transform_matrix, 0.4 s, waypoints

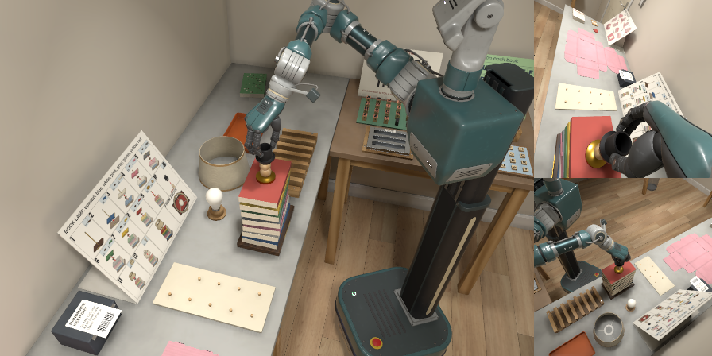R 495 -118 334, -2 1 -100, 91 41 -1, 31, tips 14 24 124, 23 69 125, 7 71 125, -10 42 56, -22 41 51. Base. Camera 690 729 1054, -16 -70 -69, -97 24 -1
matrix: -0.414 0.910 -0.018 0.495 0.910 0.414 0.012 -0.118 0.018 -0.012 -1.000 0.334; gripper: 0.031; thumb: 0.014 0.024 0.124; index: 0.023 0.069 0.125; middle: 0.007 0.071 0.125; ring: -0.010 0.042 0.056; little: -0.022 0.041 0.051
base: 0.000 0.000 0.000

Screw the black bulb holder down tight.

matrix: 0.372 0.928 -0.015 0.496 0.928 -0.372 0.008 -0.118 0.002 -0.016 -1.000 0.333; gripper: 0.017; thumb: 0.018 0.033 0.122; index: 0.024 0.066 0.124; middle: 0.006 0.064 0.123; ring: -0.011 0.043 0.055; little: -0.021 0.041 0.051
